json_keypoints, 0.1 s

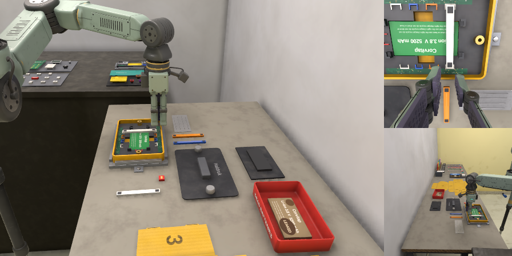R 595 161 69, -1 0 -100, 0 100 0, 21. Base. Camera 566 -630 459, 14 87 -47, 99 -14 3
{"arm": {"points": [595.6, 160.7, 189.2, 594.9, 140.3, 69.1, 595.0, 181.4, 69.2]}, "base": [0.0, 0.0, 0.000]}

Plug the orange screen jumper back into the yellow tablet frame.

{"arm": {"points": [647.5, 158.5, 177.0, 647.3, 138.3, 57.0, 647.4, 179.3, 57.1]}, "base": [0.0, -0.1, 0.000]}
